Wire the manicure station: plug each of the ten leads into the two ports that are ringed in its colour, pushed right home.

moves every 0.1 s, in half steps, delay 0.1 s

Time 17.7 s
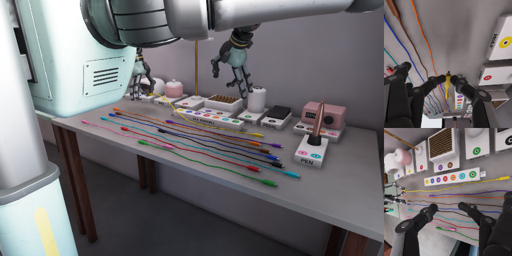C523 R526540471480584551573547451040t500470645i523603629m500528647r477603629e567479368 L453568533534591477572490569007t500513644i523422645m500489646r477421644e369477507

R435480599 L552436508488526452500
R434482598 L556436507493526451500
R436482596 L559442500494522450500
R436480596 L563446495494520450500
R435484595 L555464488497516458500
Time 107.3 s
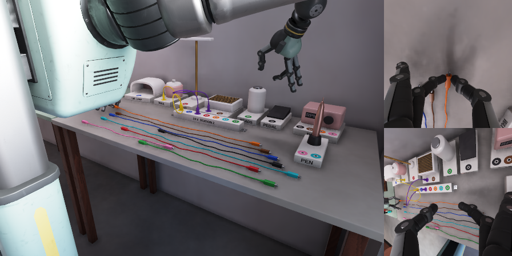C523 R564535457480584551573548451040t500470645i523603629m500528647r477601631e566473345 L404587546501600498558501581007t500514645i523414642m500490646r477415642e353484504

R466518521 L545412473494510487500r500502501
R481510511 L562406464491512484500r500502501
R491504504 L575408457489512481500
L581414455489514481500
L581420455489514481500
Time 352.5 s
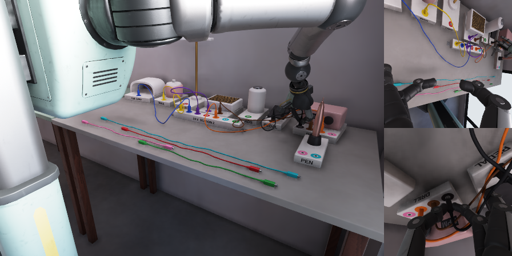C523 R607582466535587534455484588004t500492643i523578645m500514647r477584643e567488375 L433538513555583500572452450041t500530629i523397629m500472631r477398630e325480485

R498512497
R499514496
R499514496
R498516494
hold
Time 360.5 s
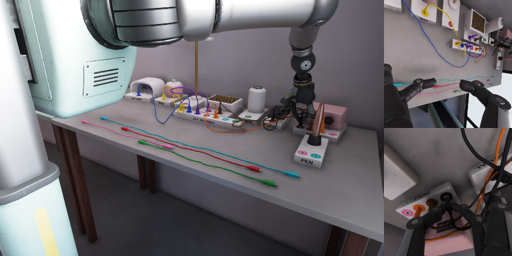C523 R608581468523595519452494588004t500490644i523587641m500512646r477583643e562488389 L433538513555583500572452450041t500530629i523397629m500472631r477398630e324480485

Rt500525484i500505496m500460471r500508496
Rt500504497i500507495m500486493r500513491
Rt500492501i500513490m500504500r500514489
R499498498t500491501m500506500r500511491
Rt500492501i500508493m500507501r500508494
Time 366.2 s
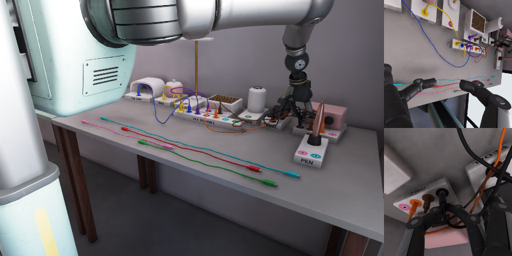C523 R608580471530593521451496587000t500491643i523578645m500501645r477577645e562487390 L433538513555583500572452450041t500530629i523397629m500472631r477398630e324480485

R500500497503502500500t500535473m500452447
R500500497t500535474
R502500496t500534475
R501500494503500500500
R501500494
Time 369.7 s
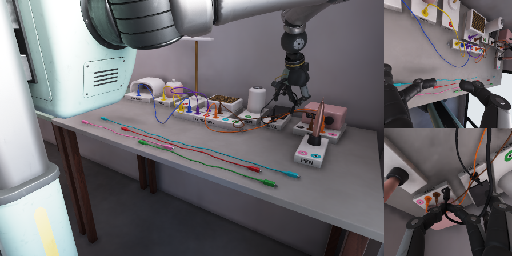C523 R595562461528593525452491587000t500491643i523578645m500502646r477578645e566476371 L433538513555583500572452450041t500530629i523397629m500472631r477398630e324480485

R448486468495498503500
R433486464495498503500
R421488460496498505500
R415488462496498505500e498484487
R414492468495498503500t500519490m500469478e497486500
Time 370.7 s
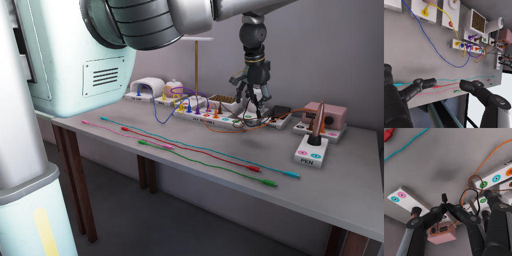C523 R555559447521596519451494587000t500491643i523577645m500502646r477577645e566471367 L433538513555583500572452450041t500530629i523397629m500472631r477398630e324480485

R410522490496498505500t500521489i500498501m500466475r500498501e488496550
R414532492496498505500t500516492m500472481
R421538495496498505500i500499500r500499500
R434540497495498506500
R453536499496498505500t500518490i500502499m500469478r500501499
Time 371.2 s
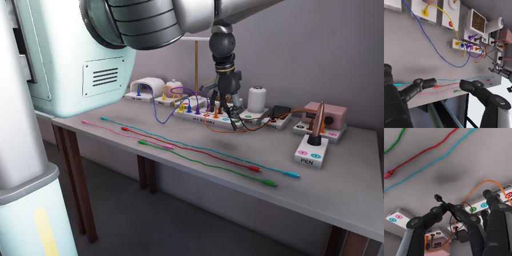C523 R532567445518597515449496586000t500491643i523576646m500502646r477576646e563470381 L433538513555583500572452450041t500530629i523397629m500472631r477398630e325480485

R468530500498498504500t500522487m500464472r500502499
R479522498497498502500t500526484m500460466
R488512496t500529481m500456460
R493506497t500532477m500453453
R497502500501500502500t500534474m500451446
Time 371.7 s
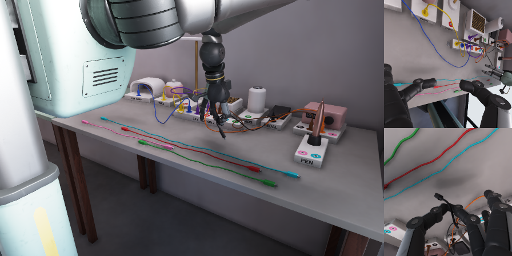C523 R525574446515598513448497585000t500492643i523577645m500502646r477577645e561473389 L433538513555583500572452450041t500530629i523397629m500472631r477398630e324480485

hold
hold
hold
hold
Rt500533476
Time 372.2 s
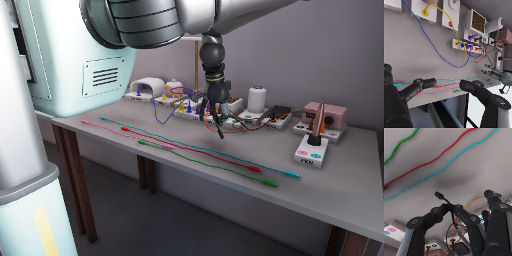C523 R525574446515598513448496585000t500493642i523577645m500502646r477577645e561474389 L433538513555583500572452450041t500530629i523397629m500472631r477398630e324480485

hold
R499502498
R492512503
R486522508
R485530510e489514530
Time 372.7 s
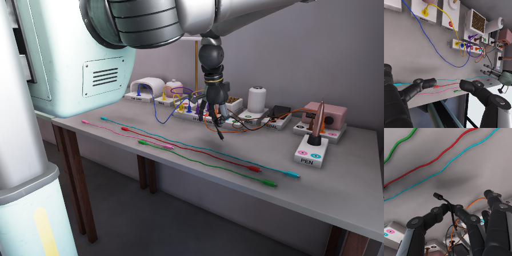C523 R524576446515598513448496585000t500493642i523577645m500502646r477577645e560475390 L433538513555583500572452450041t500530629i523397629m500472631r477398630e324480485

R490536510e491518526
R501534509e496520515
R516532506
R529530504
R537530501
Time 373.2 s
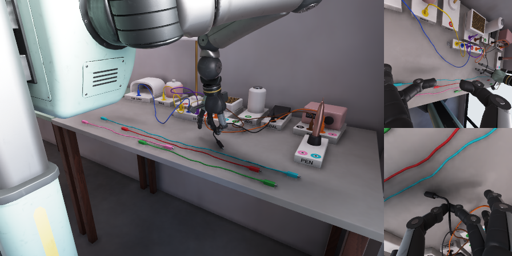C523 R524585450515598513448497585000t500493642i523577645m500502646r477577645e559479395 L433538513555583500572452450041t500530629i523397629m500472631r477398630e324480485

R537528501
R530522501
R518512502
R509506499
R503502498
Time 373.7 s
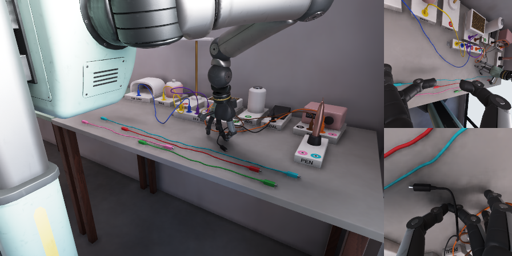C523 R532591451515598513448496585000t500493642i523577645m500502646r477577645e561484391 L433538513555583500572452450041t500530629i523397629m500472631r477398630e324480485

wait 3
Rt500525483i500505498m500458461r500505498
Rt500503497i500516492m500487488r500514493
Rt500482503i500523486m500519500r500518489
Rt500478503i500518487m500526501r500516490
Ri500510491r500512491
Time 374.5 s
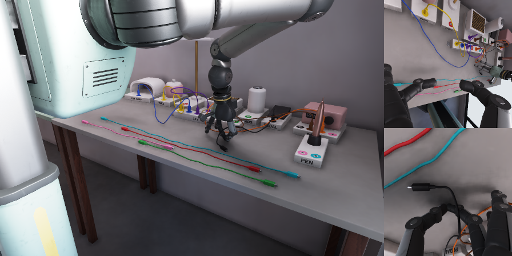C523 R532592450515598513448496585000t500490642i523592638m500504644r477589640e561484391 L433538513555583500572452450041t500530629i523397629m500472631r477398630e324480485

Ri500504496r500509493
hold
Rm500502500
hold
hold
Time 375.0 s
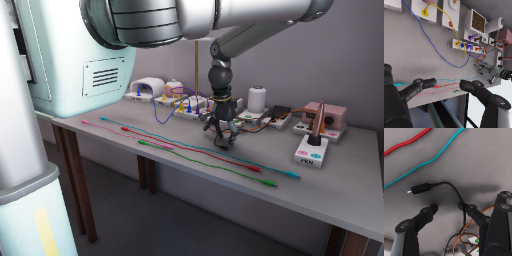C523 R532592450515598513448496585040t500471645i523597634m500528646r477603629e561484391 L433538513555583500572452450041t500530629i523397629m500472631r477398630e324480485

Ri500504497
hold
hold
Ri500504496
R500494497
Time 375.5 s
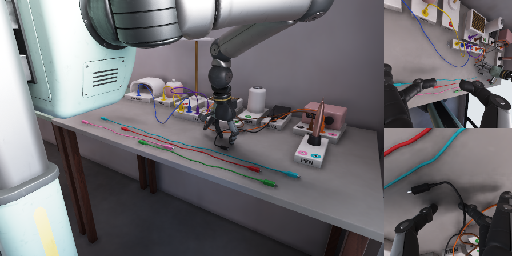C523 R532592450515598513448496585040t500470645i523600632m500528646r477603629e561484391 L433538513555583500572452450041t500530629i523397629m500472631r477398630e324480485

R500488497i500504497
R500478497i500503498
R499470498i500504497
R499460498i500501499
R500448497e497466495
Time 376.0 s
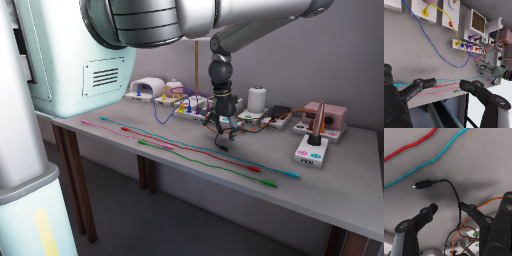C523 R532585450515598513448496585040t500470645i523602630m500528646r477603629e562481389 L433538513555583500572452450041t500530629i523397629m500472631r477398630e324480485

R500442497
R502442499
R502452499
R499460498
R499474498
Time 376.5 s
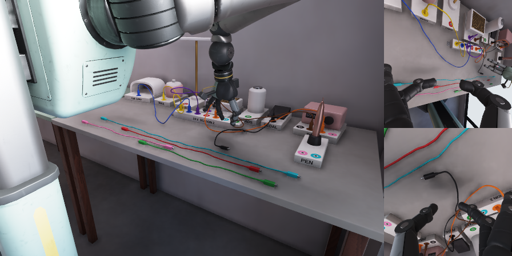C523 R532572450515598513448496585040t500470645i523602629m500528646r477603629e561472386 L433538513555583500572452450041t500530629i523397629m500472631r477398630e324480485

R502484499
hold
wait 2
Lt500501501m500499501
Lt500508509m500491508
Lt500523516m500475515
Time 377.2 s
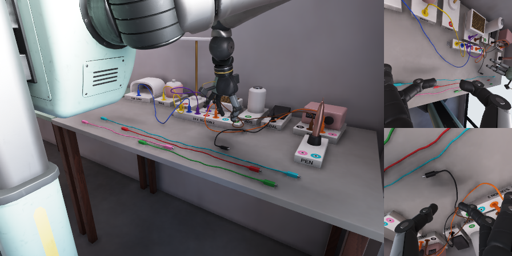C523 R532570450515598513448496585040t500470645i523602629m500528646r477603629e561471386 L433538513555583500572452450041t500530629i523397629m500472631r477398630e324480485

Lt500538515m500463514
Lt500536508m500469508
Lt500525501m500478501
Lt500513498
hold
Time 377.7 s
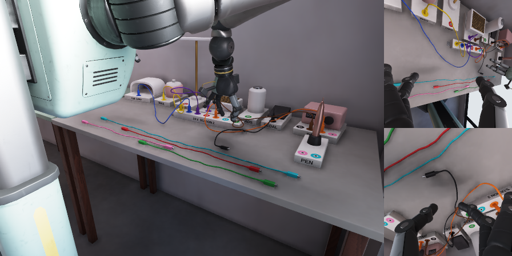C523 R532570450515598513448496585040t500470645i523602629m500528646r477603629e561471386 L433538513555583500572452450126t500572646i523397629m500428647r477398630e324480485

hold
R504494495500482500500 L509502489497496502500t500497500m500503500
R508490490499462498500 L522506480493492505500t500493500m500507500
R516486484499442498500e512492458 L539510468489486505500t500491500m500510500
R521482481500428497500e513490445 L549514458486482508500t500490500m500510500
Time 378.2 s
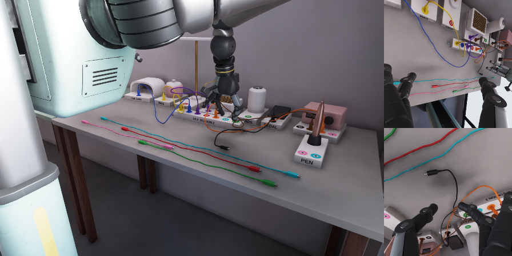C523 R533569449513598515433498574040t500470645i523602629m500528646r477603629e563470381 L436539510554584499575452455122t500570645i523397629m500431647r477398630e328477488

R525476480503420493500 L559518449485480510500t500491500m500510500e565452537
R527472476503418493500 L568522440485480510500t500492500m500511500e580448541
R530470474504418492500 L575524436485480510500t500494500m500511500e591452543
R532472475506420491500 L575524436485480510500t500494500m500511500e602460541
R529474475506420488500 L573524437487478509500t500494499m500511500e607468535
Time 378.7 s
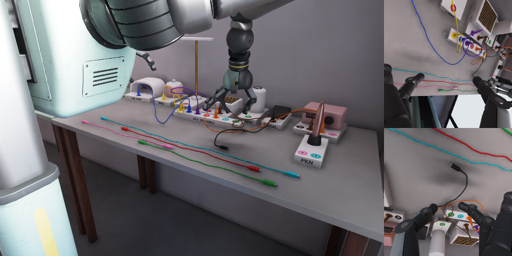C523 R540562445505597523401502516040t500470645i523602629m500528646r477603629e566469365 L452545498546588496585454475096t500559646i523397629m500446647r477398630e345467496

R528472478508420487500 L571524441487478509500t500493499m500512500e608474529
R529470475510418483500 L571524438487478509500t500492499m500512500e617480523
R529470475510420483500 L571524438487480509500t500491500m500512500e616486516
R529472475512422482500 L571522438487480509500t500491500m500511500e618490508
R528472478513422481500 L571522438487478509500t500491500m500512500
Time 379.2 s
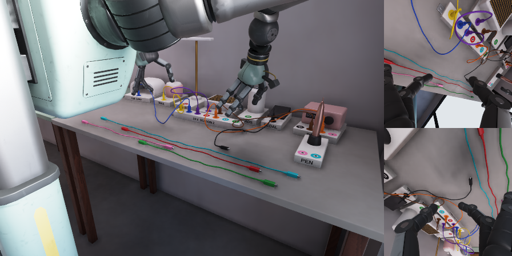C523 R549554438497595532422518440040t500470645i523602629m500528646r477603629e566473341 L473552480538592493593462500067t500549645i523397629m500465647r477398630e382459503

R528472478515424480500 L570524439488478511500t500491500m500512500
R528470478516422477500 L570524439488478511500t500491500m500506500
R527470476517422476500 L572524439490478510500t500490500m500505500
R527470476519422475500 L570524439490478510500t500489500
R527470476520424473500 L570526439491476511500t500488500e606518467
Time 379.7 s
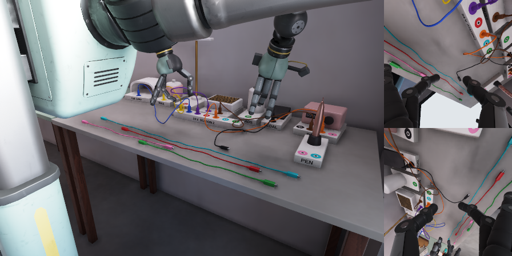C523 R557547431489591541485539409040t500470645i523602629m500528646r477603629e563480326 L493559464529595490594473523042t500536645i523397629m500477647r477398630e413462500

R528470478520426473500 L570524439491476511500t500495500m500502500e603520459
R528470478521426471500 L570524439491478511500t500497499i500502502m500506498r500501501e597524454
R526472477523430470500 L568524440491478511500t500498500i500500501m500500499r500500499e590528451
R521476481520438473500 L568524440492478510500t500495500m500499500e587532446
R519480485518450477500 L568530440492478510500m500497501e584540441
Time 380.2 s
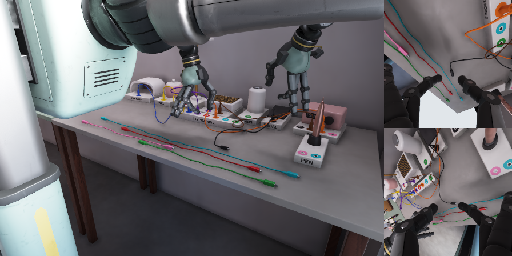C523 R565539425482585549554550432040t500470645i523602629m500528646r477603629e560485318 L513566447520597487589487544030t500528645i523397629m500480646r477399631e439469487

R512486489513464484500 L563540444491478511500t500498500m500502500r500498498e579542435
R507488493508476490500 L556546451494478512500t500496499i500502501m500508498r500499499e568546437
R504490495504488495500 L541552464494480509500t500498500i500498498m500499500r500496496e554550448
L524552478496484508500r500496496
L507542493498488504500i500497498r500496496
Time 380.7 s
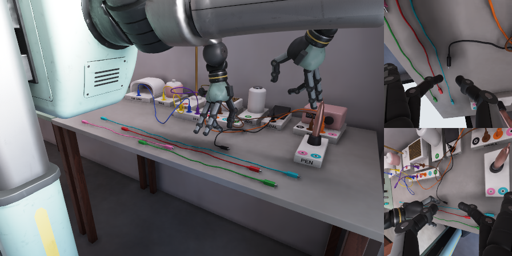C523 R568537423479583551573548452040t500470645i523602629m500528646r477603629e559487317 L527578435513598485580499560023t500524645i523402633m500483645r477402633e454479474

L500532497500492503500i500496496
L497518500498496501500i500497497r500494494
L497510500i500498498
hold
Lr500496496
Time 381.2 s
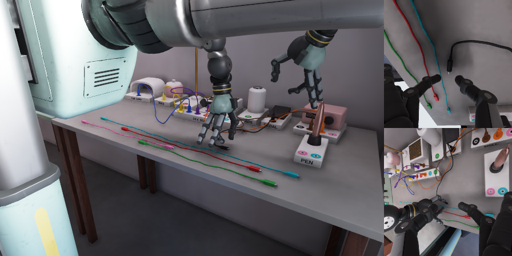C523 R568537423479583551573548452040t500470645i523602629m500528646r477603629e559487317 L529586434511598484576502565027t500523645i523398629m500478646r477401633e456485471

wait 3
R497496500
R496496501 L494498502r500496496
hold
L497498502
hold
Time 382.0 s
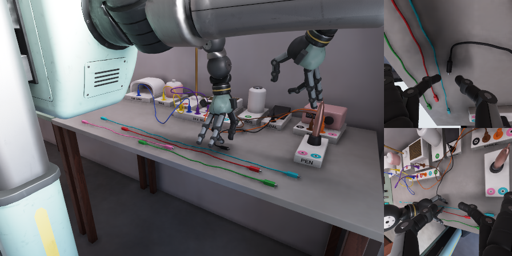C523 R568536423479583551573548452040t500470645i523602629m500528646r477603629e559487317 L528586434511598484576502565027t500523645i523397629m500478646r477402633e456485471

Lr500496496
L496500498t500498500m500501500
L497508500t500495500m500504500
L496518501r500495496
L496522501500502500500t500499500m500501500
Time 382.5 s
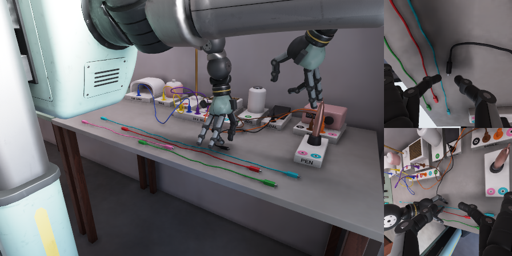C523 R568536423479583551573548452040t500470645i523602629m500528646r477603629e559487317 L528587435511598484576502565023t500521645i523397629m500480646r477402633e456485471

L497522500t500496499i500502502m500505499r500497497
L497520500t500499500i500499500m500501500r500497497
L497518500i500500501m500501500r500498498
L497514500t500496499i500502502m500506499r500499499
L497508500t500499500i500500499m500501500r500497497
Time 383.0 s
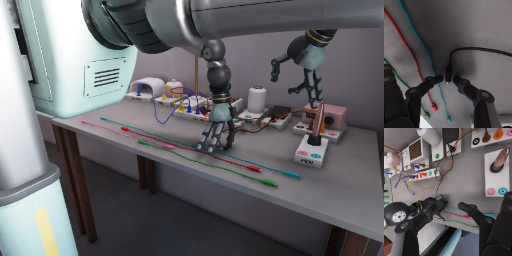C523 R568536423479583551573548452040t500470645i523602629m500528646r477603629e559487317 L528594435511598484576502565016t500518645i523398630m500484646r477401632e457490471

Lt500496499i500502502m500505499r500498498
Lt500502501i500499499m500497501
Li500497497
Li500497497m500497501
Lt500500501m500501501r500495496
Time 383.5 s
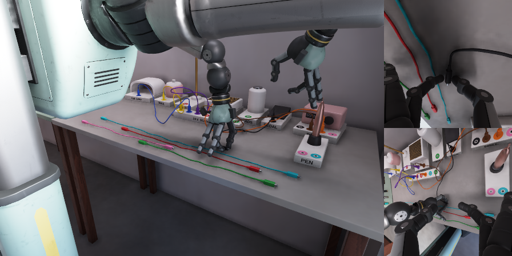C523 R568536423479583551573548452040t500470645i523602629m500528646r477603629e559487317 L528594435511598484576502565015t500517644i523399631m500484646r477402633e457490471

Lt500496500m500505500
hold
Lt500495500m500506500
Lt500498499m500504498
Lt500493497i500499499m500512494r500501501
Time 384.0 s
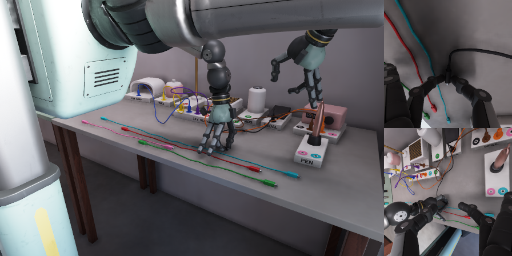C523 R568536423479583551573548452040t500470645i523602629m500528646r477603629e559487317 L528594435511598484576502565010t500514645i523400632m500487647r477399630e457490471

Lt500488494i500503502m500520490r500504503
Lt500486494i500506504m500521490r500507506
Lt500488495i500506505m500518492r500507505
Lt500493498i500504503m500511496r500506505
Lt500495498i500502501m500508497r500507505
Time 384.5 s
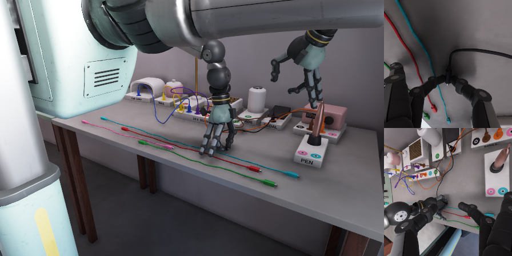C523 R568536423479583551573548452040t500470645i523602629m500528646r477603629e559487317 L528594435511598484576502565007t500514644i523409639m500489646r477406636e457490471

Lr500507504
Li500501501m500509496r500505503
Li500504502r500504502
Lr500505503
Li500503502r500505503
Li500504502r500505502
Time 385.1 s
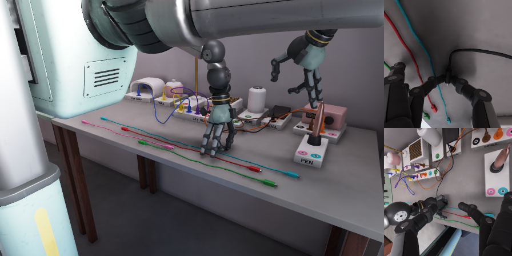C523 R568536423479583551573548452040t500470645i523602629m500528646r477603629e559487317 L528594435511598484576502565008t500514644i523414642m500488646r477414642e457490471

hold
Li500502501r500502501
Li500502501r500503501
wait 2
L497490500
L497478500499498498500
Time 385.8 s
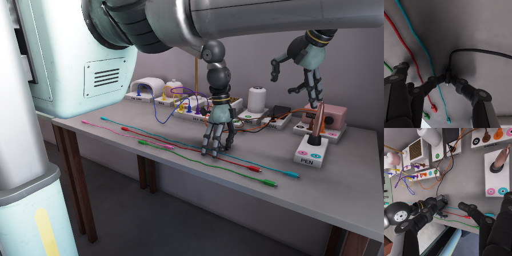C523 R568536423479583551573548452040t500470645i523602629m500528646r477603629e559487317 L528594435511598484576502565008t500514644i523419644m500488646r477422645e457490471

L498466501495482496500
L501458504489462495500
L503446508479442495500
L508438511472426495500
L512438514466420497500t500494498i500501500m500511496e454518552
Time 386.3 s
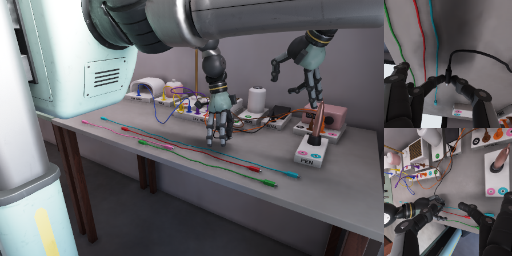C523 R568536423479583551573548452040t500470645i523602629m500528646r477603629e559487317 L530581436523595477544511589008t500514644i523419644m500488646r477422645e448490482

L518438515462420498500t500492497m500513495
L520438515458422500500t500491496i500501500m500515493
L520438518454422501500t500489495i500502501m500517492
L521440519451424503500t500488495m500519491
L524442520447428505500t500486494m500521490
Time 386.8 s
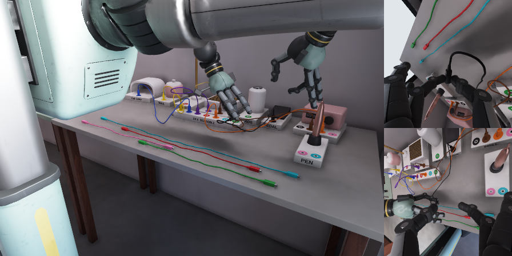C523 R568536423479583551573548452040t500470645i523602629m500528646r477603629e559487317 L535566440542585467481543588007t500514644i523421645m500489646r477422645e438496491

L524444517444432507500
L524444517440432508500i500501500e472540512
L526444516436436510500
R495494503499498496500 L531444513435440512500
R491472519496488481500 L536450506433444513500
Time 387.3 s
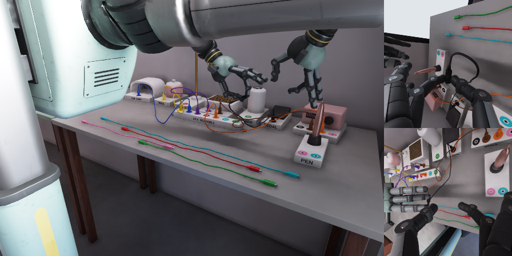C523 R568536424479584551574547452040t500470645i523602629m500528646r477603629e559486317 L545549445561566457435573519006t500513644i523423645m500489646r477422645e429510495

R488452538493476466500 L540456501433448513500
R475458552493474466500e516430562 L538470495439458511500
R465476551494480475500 L532484490448466510500
R470494533497490485500 L524496486463476506500
R480504517 L517498483476486504500
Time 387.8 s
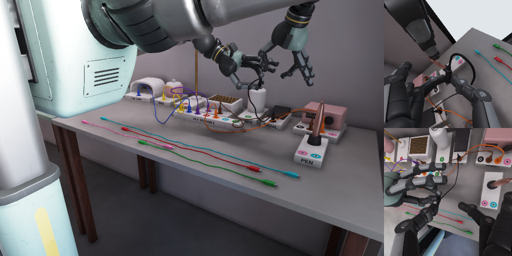C523 R562529435492590544590525465040t500470645i523602629m500528646r477603629e563473330 L555543443572549452432560458006t500513644i523423645m500489646r477422645e431522490

R491504504 L511500488488494504500t500489496m500517492
L504500492496498501500t500493498m500511496r500501500
L499498498t500495498m500509496
R496498501
Lm500509496r500499500
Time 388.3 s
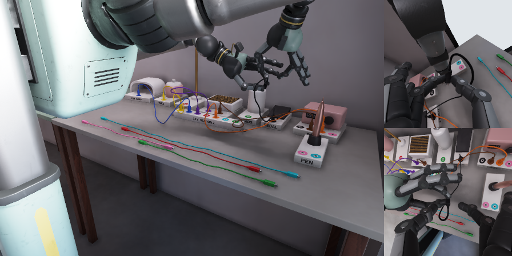C523 R562530436492590544590525465040t500470645i523602629m500528646r477603629e563473330 L557543442573548451432556453008t500514645i523423645m500489646r477424645e432523488

hold
hold
R497508500501504504500t500503500m500497500
R494518499501510509500t500505500m500495500
R494522499502512510500
R494522499502512510500t500505500m500495500
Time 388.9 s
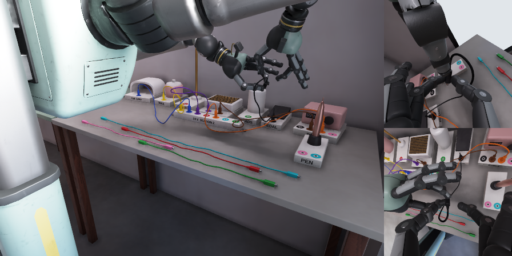C523 R561532436490589545587529461034t500473645i523602629m500525646r477603629e563475329 L557543442573548451432557453008t500514644i523423645m500489646r477422645e432523488

R492522503t500504500m500495500
R491522504501502502500t500504500m500495500
R492516506t500504500m500495500
R495508503t500504500m500495500
Rt500504500m500495500
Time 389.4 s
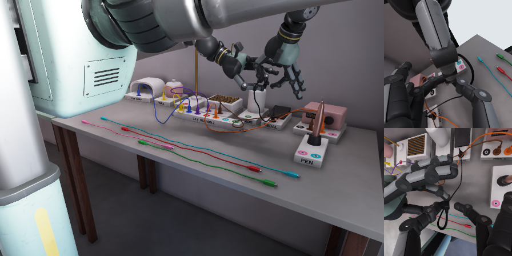C523 R560538437489588546585533458023t500478645i523602629m500519646r477603629e563477329 L557543442573548451432557453008t500514644i523423645m500489646r477422645e432523488

Rt500504500m500495500
R496498498t500504500m500495500
Rt500504500m500495500
Rt500504500m500495500
Rt500505500m500495500
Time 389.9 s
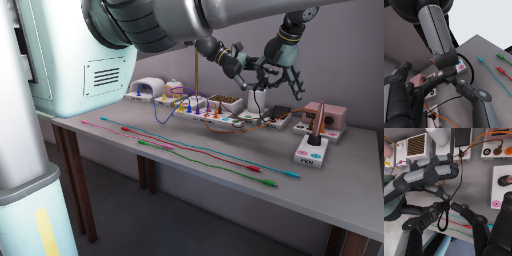C523 R560538437489588546585533458011t500483645i523602629m500512647r477603629e563477329 L557543442573548451432557453008t500514645i523423645m500489646r477422645e432523488

Rt500507497i500499500m500489495r500499501
Rt500523488i500496503m500467478r500497503
Rt500536476i500494505m500452457r500494505
Rt500539472i500494505m500450451r500492506
Ri500494505m500450451r500493505 Lt500495498m500507497
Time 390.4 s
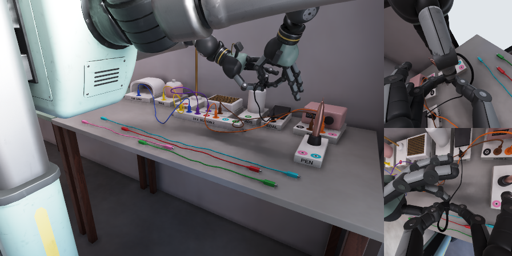C523 R560538437489588546585533458005t500486644i523598633m500508645r477599633e563477329 L557543441573548451432557453008t500514645i523423645m500489646r477422645e432523488

Ri500494505r500494505 Lt500498499m500502499
Rt500537474i500493504m500449451r500493504 Lt500501500m500499500
Ri500493504r500493504
Ri500493504r500496503 Lt500501500
Ri500493504 Lt500501500m500499500
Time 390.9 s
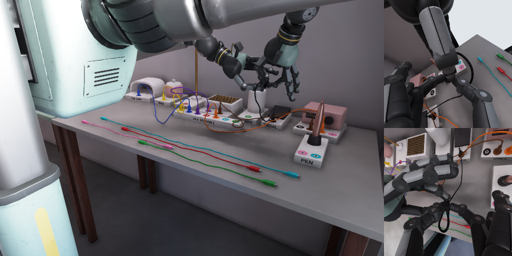C523 R560539437489588546585533458004t500487643i523588640m500509645r477586642e563477329 L557543442573548451432557453011t500515645i523423645m500487647r477422645e432523488

Ri500493504 Lt500503500m500497500
Ri500493504 Lt500507500i500492496m500492500r500492496
Lt500510500i500484491m500490500r500484491
Lt500512500i500483491m500488500r500483490
Li500484489r500484490
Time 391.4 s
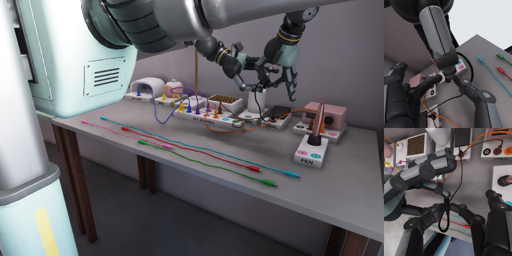C523 R560538437489588546585533458004t500487643i523579645m500509645r477589640e563477329 L557543442573548451432557453029t500524645i523409638m500478647r477409638e432523488

Li500489492r500490493
Li500493494r500493494
Lt500501500
Li500499499
Lr500496496
